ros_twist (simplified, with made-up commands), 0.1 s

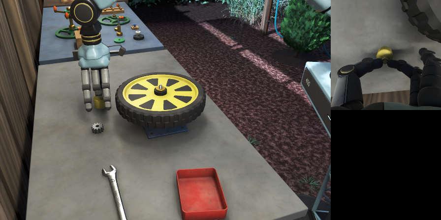R 833 -98 60, -2 0 -100, -25 97 0, 9, tips 0 -19 158, 30 96 176, 0 13 161, -30 95 176. Camera 497 767 563, 10 -83 -54, -99 -12 0

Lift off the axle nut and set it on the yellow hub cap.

twist: {linear: {x: -0.001, y: -0.002, z: -0.045}, angular: {x: 0.00, y: 0.00, z: 0.00}}
gripper: {position: 0.000}
thumb: {thumb_x: 0.000, thumb_y: 0.000, thumb_z: 0.000}
index: {index_x: 0.000, index_y: 0.000, index_z: 0.000}
middle: {middle_x: 0.000, middle_y: 0.000, middle_z: 0.000}
ring: {ring_x: 0.000, ring_y: 0.000, ring_z: 0.000}
